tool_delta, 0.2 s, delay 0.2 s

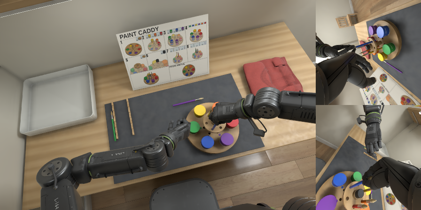R 158 685 219, -4 100 2, -99 -4 13, 0, tips 12 31 105, 19 39 104, 5 46 106, -9 35 50, -18 34 45. L 9 688 224, -14 55 82, -98 -18 -5, 20, tips 13 -23 104, 20 -55 105, 5 -56 105, -8 -34 56, -18 -33 50. Base. Camera 894, -8 91 40, 100 9 0

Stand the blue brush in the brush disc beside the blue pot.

R500499538500500500501t499507498i500500500m500494497r500499501l500500500 L500500500500500500499t500500500m500501500r500500499l500500500 B500500500
